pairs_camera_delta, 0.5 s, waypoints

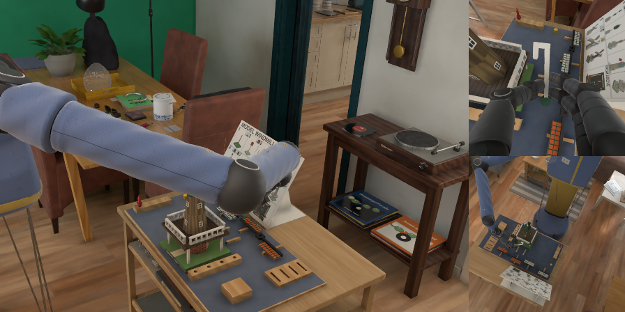R 16 167 1825, -46 42 78, 74 -31 60, 3, tips 0 -14 175, 15 11 178, -15 12 178. Base. Camera 1126, 4 -90 -44

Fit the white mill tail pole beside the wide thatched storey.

position x=-22 y=-30 z=-33 rotation rx=+25.7 ry=-3.6 rz=+12.9 grip=-3 thumb thumb_x=+0 thumb_y=+10 thumb_z=-4 index index_x=+0 index_y=-8 index_z=-3 middle middle_x=+0 middle_y=-9 middle_z=-3 | base forward=+0 left=+0 turn_left=+0.0
